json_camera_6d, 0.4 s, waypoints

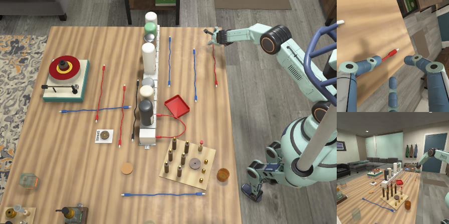R 287 -451 1863, -7 -20 98, 82 -57 -6, 52, tips 0 -34 147, 29 17 147, -30 17 147. Base. Camera 1469, 0 -50 -87
{"arm": {"position": [0.287, -0.451, 1.863], "rotation": [-0.573, -0.794, -0.205, 0.817, -0.573, -0.064], "gripper": 0.052, "thumb": [0.000, -0.034, 0.147], "index": [0.029, 0.017, 0.147], "middle": [-0.030, 0.017, 0.147]}, "base": [0.000, 0.000, 0.000]}

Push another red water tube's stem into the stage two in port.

{"arm": {"position": [0.290, -0.448, 1.891], "rotation": [-0.505, -0.846, -0.174, 0.863, -0.493, -0.109], "gripper": 0.052, "thumb": [0.000, -0.034, 0.147], "index": [0.029, 0.017, 0.146], "middle": [-0.030, 0.017, 0.147]}, "base": [0.000, 0.000, 0.000]}
